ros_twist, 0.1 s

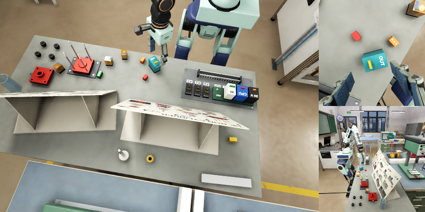R 320 -254 110, -1 0 -100, -74 -67 1, 78. Base. Camera 848 -194 778, -39 -1 -92, -16 98 5

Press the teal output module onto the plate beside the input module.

twist: {linear: {x: -0.007, y: -0.029, z: -0.032}, angular: {x: 0.00, y: 0.00, z: 0.00}}
gripper: {position: 0.078}
cmd_vel: {linear: {x: 0.000, y: 0.000}, angular: {z: 0.00}}
